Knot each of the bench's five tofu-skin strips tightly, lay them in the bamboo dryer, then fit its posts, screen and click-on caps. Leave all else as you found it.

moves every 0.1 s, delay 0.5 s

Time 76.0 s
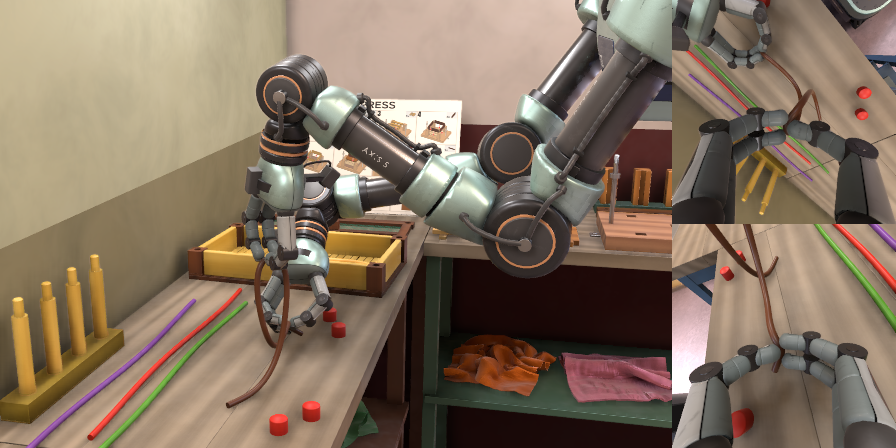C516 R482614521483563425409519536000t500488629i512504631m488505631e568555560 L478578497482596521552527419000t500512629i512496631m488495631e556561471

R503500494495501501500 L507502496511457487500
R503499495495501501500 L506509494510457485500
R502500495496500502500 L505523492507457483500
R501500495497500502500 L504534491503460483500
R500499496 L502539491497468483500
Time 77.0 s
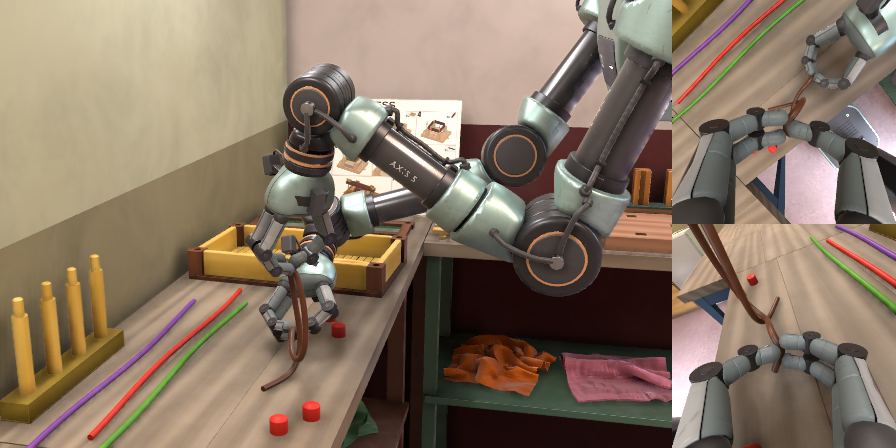C516 R483614515480550416409522535000t500488629i512504631m488505631e570556560 L484583492482596521578501562000t500512629i512496631m488495631e563565467

L478531483497482498500
R501499499499501499500 L473524483499486500500
R501499500 L477520487500490501500
L485517492500494501500
L494509497500497501500t500496497i500502498m500502498
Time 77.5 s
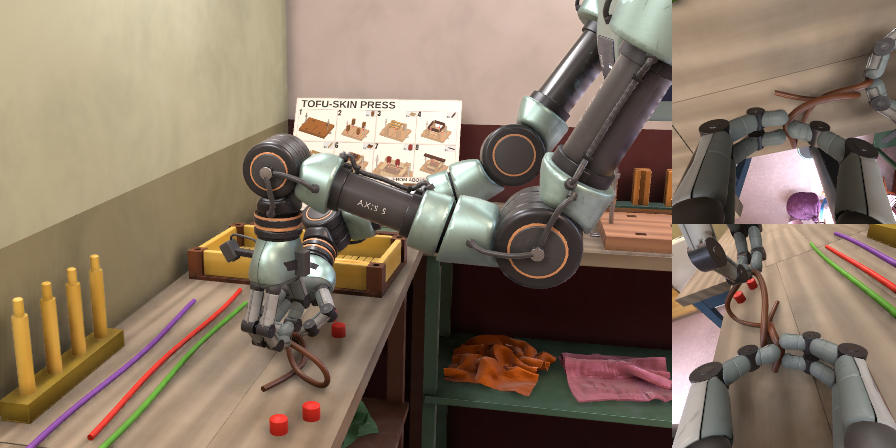C516 R482614514478547415409521535000t500488629i512504631m488505631e569556560 L481607486499600502545499590000t500512629i512496631m488495631e558563467

L499502499t500503499i500492499m500492499
Lt500508500i500485500m500486500
Lt500510501i500485500m500486500
L501499500t500507501
Lt500503500i500496500m500496500
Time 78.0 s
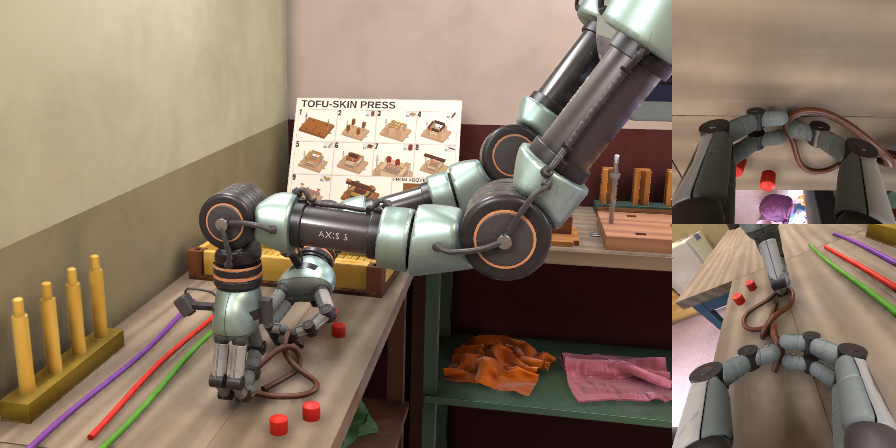C516 R482614513478547414409522536000t500488629i512504631m488505631e569556560 L470619479500600500526500597000t500512629i512496631m488495631e548559461

hold
hold
hold
hold
hold
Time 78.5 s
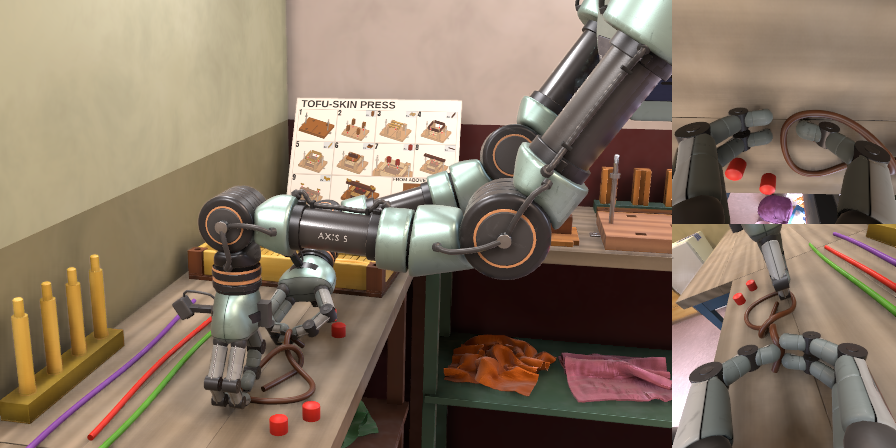C516 R482614513478547414409522536000t500488629i512504631m488505631e569556560 L470619479500600500525500597024t500521630i512480631m488480631e548558461

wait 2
L501497500
L501487500
L502477501500504500500
L505474506500518500500
L509477510500534500500
L511484512500543500500
L512490513500545499500
L511493512500545499500
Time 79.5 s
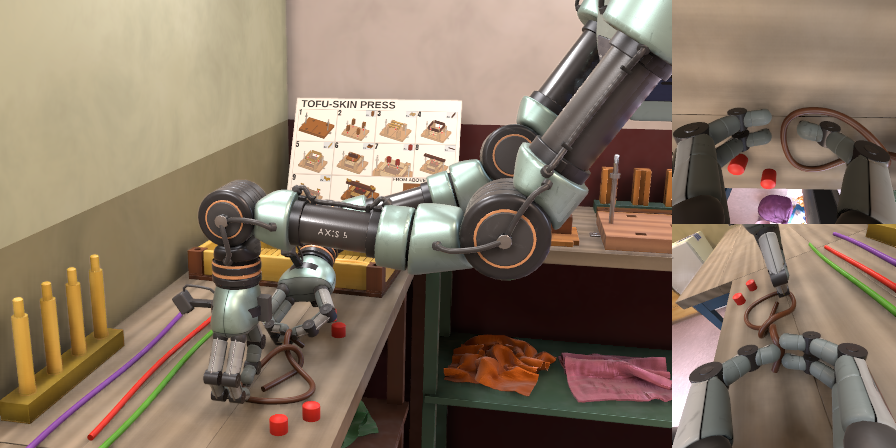C516 R482614514478547414409522536000t500488629i512504631m488505631e569556560 L470616479500600500526500597024t500521629i512480631m488480631e548559461

L510494511500545500500
L509496509500545500500
L508496508500545500500
L505497506500546500500
L503498504500544500500
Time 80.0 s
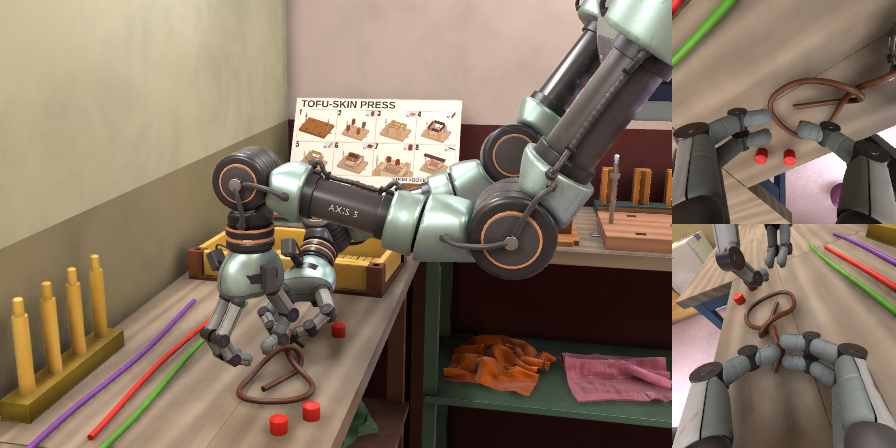C516 R482614514478547414409522536000t500488629i512504631m488505631e569556560 L474607485500600500579500561024t500521629i512480631m488480631e550559465

L502499502500544500500
L502499501500542500500
L501499500500526500500
L501499500500510500500
hold
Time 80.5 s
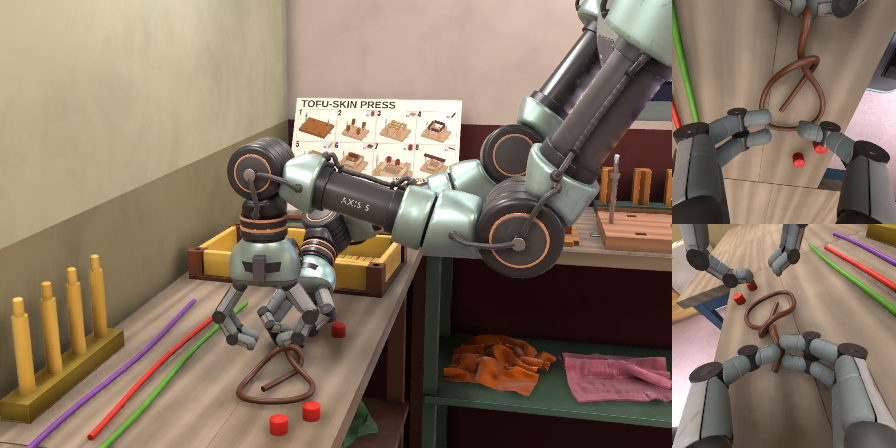C516 R482614514478547414409522536000t500488629i512504631m488505631e569556560 L477606489500600500598500482024t500521629i512480631m488480631e554560469

hold
L503507501501500501500
L506517503502500503500
L507527503502500503500
L506530503502500503500
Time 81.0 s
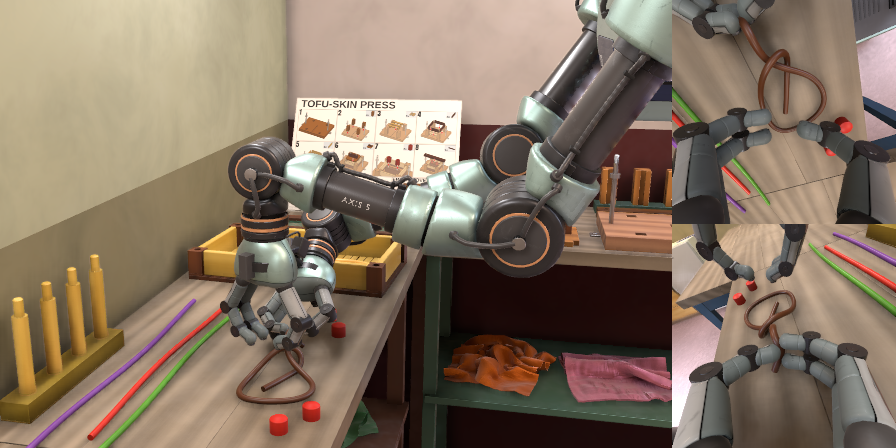C516 R482614514478547414409522536000t500488629i512504631m488505631e569556560 L478606489500600500579500439024t500521629i512480631m488480631e554560470

L504528501
L502523500
L501512500
hold
Lt500495501i500504501m500504501
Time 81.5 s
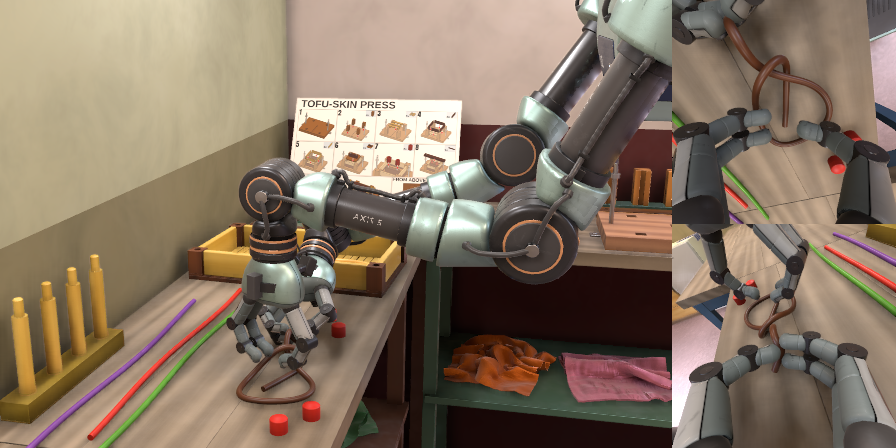C516 R482614514478547414409522536000t500488629i512504631m488505631e569556560 L479614490497600502579504438024t500521629i512480631m488480631e558562469

hold
hold
Lt500497501i500505500m500505500
Li500505500m500505500
Lt500498501i500505500m500505500
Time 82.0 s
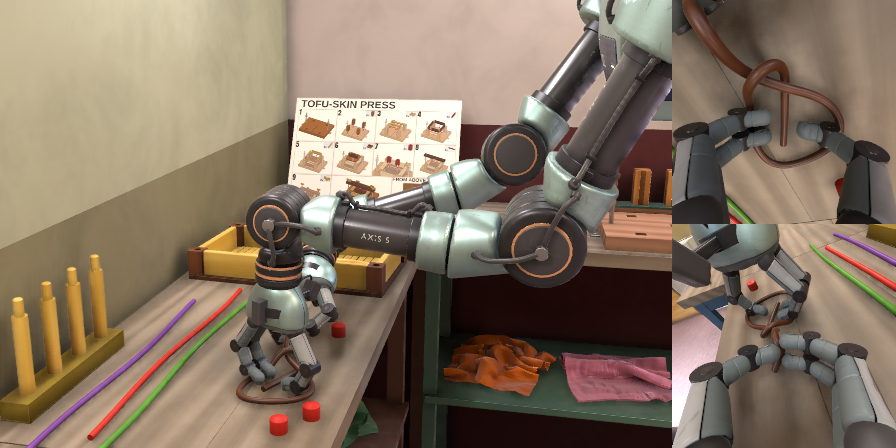C516 R483614513478547414409522536000t500488629i512504631m488505631e569556560 L480621491495600503579506438023t500521628i512480630m488480630e559563468

Lt500497500i500506499m500506499
Lt500497500
Lt500497500i500506499m500506499
Lt500497500i500502500m500505500
Lt500497500i500499500m500499500
Lt500497500i500499500m500499500
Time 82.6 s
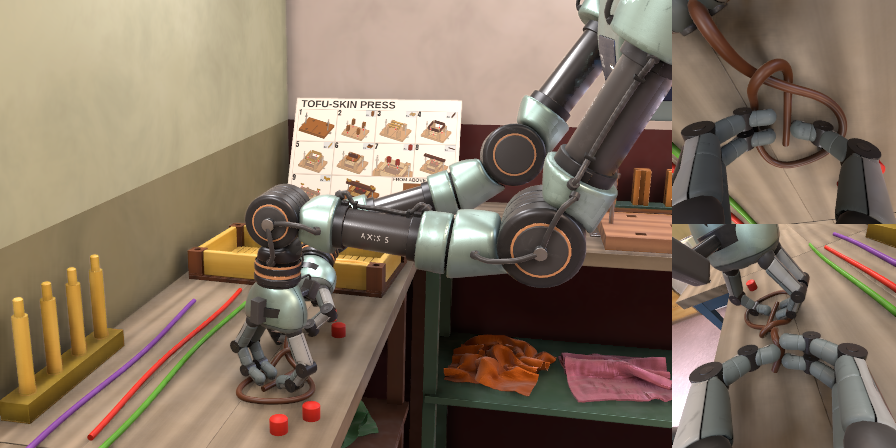C516 R483614514478547414409522536000t500488629i512504631m488505631e569556560 L479621491494600504579507439013t500515629i512485631m488485631e559563468

Lt500496500
hold
Lt500496500
Lt500496500
hold
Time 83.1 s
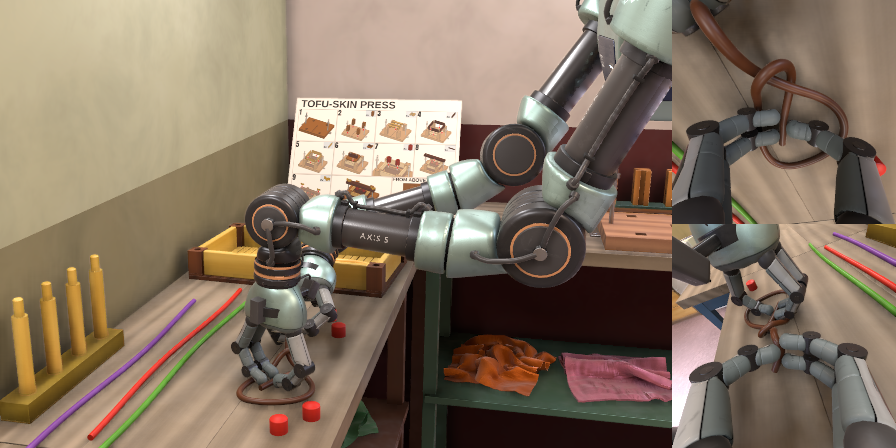C516 R483614514478547414409522536000t500488629i512504631m488505631e569556560 L479621491494600504579507439005t500511629i512488631m488488631e559563468

L503505498t500496500
Li500500501m500501500
Lt500501500i500501500m500501500
Lt500498498i500503499m500503499
Lt500495495i500506497m500506497
Lt500493495i500507497m500507497
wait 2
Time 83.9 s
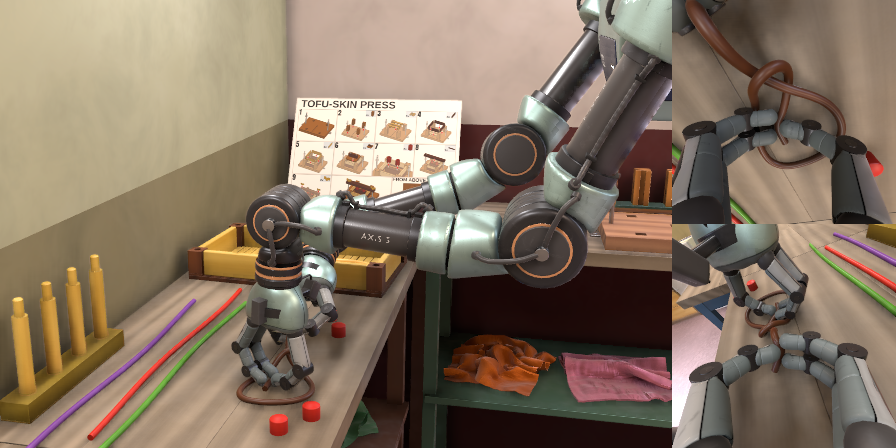C516 R483614514478547414409522536000t500488629i512504631m488505631e569556560 L479621491494600504579507439002t500505630i512485631m488486631e559563468

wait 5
L504500498499498498500
R501498501500499499500 L504496498498496499500
R503495506504498497500 L503493498498495499500
R505490514508497496500 L502489499499494500500
R508486522511496495500 L501484500499494500500
R510483529514496495500 L501482500500494500500
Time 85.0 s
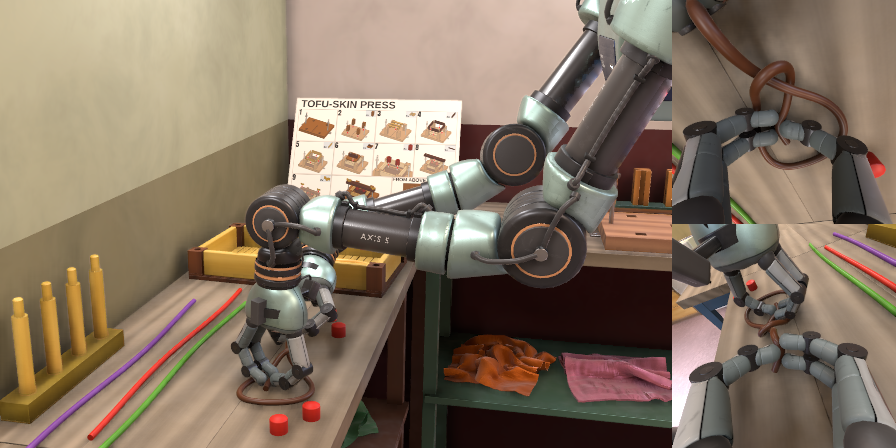C516 R483614514478547414409522536000t500488629i512504631m488505631e569556560 L479621491494600504579507439001t500504629i512486630m488487630e559563468

R511481532515496496500 L500481500500495500500
R511480535517495497500 L501481499500495500500
R512480534517495498500 L501480499500495500500
R512479534518495499500 L501479498500495500500
R512479535519495499500 L501477498501494500500
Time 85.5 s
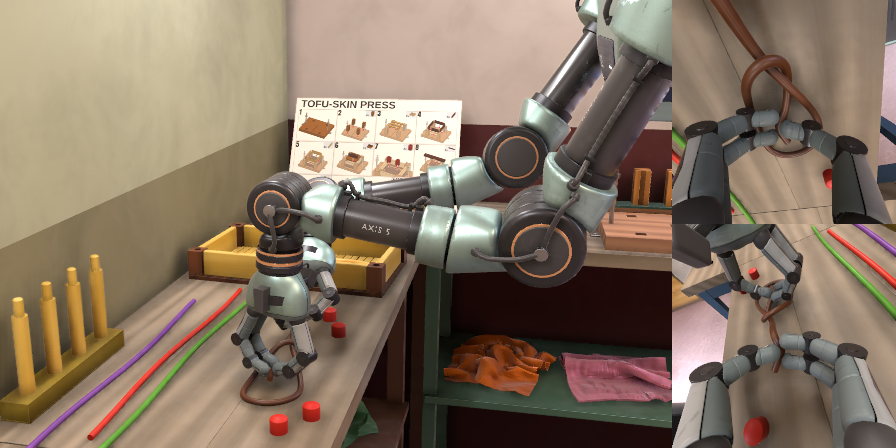C516 R485610521485558420409523534000t500488629i512504631m488505631e570557560 L480616491495600501584505447000t500504629i512487630m488487630e560563469

R512479535518495500500 L502477497501494500500
R512480535518495501500 L501478496500494500500
R512481535517495502500 L501479497499495500500
R512482535517496504500 L501481497499495500500
R513484537516497506500 L501484497499495500500
